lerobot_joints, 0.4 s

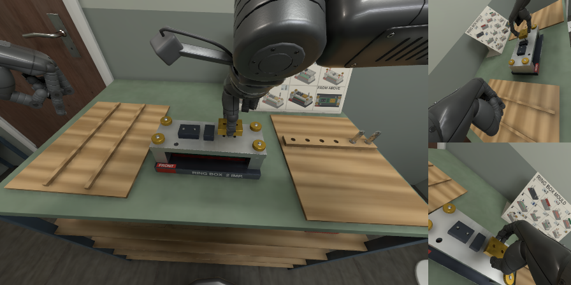R joints 151 29 -103 114 91 -83 91, 488 -66 120, 0 1 -100, 99 -14 0, 35, tips 15 22 124, 23 72 126, 7 72 125, -10 43 56, -22 42 51. L joints 128 65 -78 96 114 -85 -14, 508 281 153, 0 0 -100, -60 80 0, 0, tips 21 -44 80, 17 -47 124, 6 -43 75, -10 -41 67, -23 -38 60. Torso joints 113. Base. Head -4 30. Camera 226 -6 337, 69 -7 -73, -8 -100 2
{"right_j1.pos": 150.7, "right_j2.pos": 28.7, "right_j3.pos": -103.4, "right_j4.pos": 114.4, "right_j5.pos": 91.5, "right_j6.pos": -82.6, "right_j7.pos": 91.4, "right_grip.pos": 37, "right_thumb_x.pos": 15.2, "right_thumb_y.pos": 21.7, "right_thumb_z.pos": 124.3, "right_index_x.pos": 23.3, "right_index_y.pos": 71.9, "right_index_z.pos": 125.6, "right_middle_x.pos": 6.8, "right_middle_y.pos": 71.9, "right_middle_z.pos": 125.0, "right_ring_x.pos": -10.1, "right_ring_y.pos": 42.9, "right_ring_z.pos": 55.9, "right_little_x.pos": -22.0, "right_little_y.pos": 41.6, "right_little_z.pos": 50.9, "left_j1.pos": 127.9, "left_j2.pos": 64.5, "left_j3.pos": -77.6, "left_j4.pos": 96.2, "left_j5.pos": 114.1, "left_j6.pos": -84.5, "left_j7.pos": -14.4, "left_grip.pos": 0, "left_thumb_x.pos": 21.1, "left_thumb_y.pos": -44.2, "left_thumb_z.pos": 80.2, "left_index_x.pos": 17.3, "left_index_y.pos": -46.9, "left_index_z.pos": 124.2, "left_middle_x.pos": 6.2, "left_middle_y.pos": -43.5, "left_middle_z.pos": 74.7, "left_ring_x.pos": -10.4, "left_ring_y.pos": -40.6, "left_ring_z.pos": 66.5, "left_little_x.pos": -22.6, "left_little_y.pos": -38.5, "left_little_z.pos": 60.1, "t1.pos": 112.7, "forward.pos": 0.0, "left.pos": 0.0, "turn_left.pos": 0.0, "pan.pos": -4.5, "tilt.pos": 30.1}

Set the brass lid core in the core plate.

{"right_j1.pos": 150.0, "right_j2.pos": 28.9, "right_j3.pos": -103.9, "right_j4.pos": 115.4, "right_j5.pos": 90.4, "right_j6.pos": -82.1, "right_j7.pos": 92.3, "right_grip.pos": 22, "right_thumb_x.pos": 15.6, "right_thumb_y.pos": 36.9, "right_thumb_z.pos": 121.1, "right_index_x.pos": 22.6, "right_index_y.pos": 64.4, "right_index_z.pos": 124.2, "right_middle_x.pos": 6.5, "right_middle_y.pos": 64.1, "right_middle_z.pos": 123.1, "right_ring_x.pos": -10.4, "right_ring_y.pos": 42.3, "right_ring_z.pos": 56.2, "right_little_x.pos": -21.4, "right_little_y.pos": 41.2, "right_little_z.pos": 51.2, "left_j1.pos": 127.9, "left_j2.pos": 64.5, "left_j3.pos": -77.6, "left_j4.pos": 96.2, "left_j5.pos": 114.1, "left_j6.pos": -84.5, "left_j7.pos": -14.4, "left_grip.pos": 0, "left_thumb_x.pos": 21.1, "left_thumb_y.pos": -44.4, "left_thumb_z.pos": 80.2, "left_index_x.pos": 17.0, "left_index_y.pos": -48.3, "left_index_z.pos": 124.6, "left_middle_x.pos": 6.1, "left_middle_y.pos": -43.3, "left_middle_z.pos": 75.0, "left_ring_x.pos": -10.1, "left_ring_y.pos": -40.2, "left_ring_z.pos": 66.8, "left_little_x.pos": -22.6, "left_little_y.pos": -38.5, "left_little_z.pos": 60.0, "t1.pos": 112.8, "forward.pos": 0.0, "left.pos": 0.1, "turn_left.pos": 0.0, "pan.pos": -4.4, "tilt.pos": 30.1}
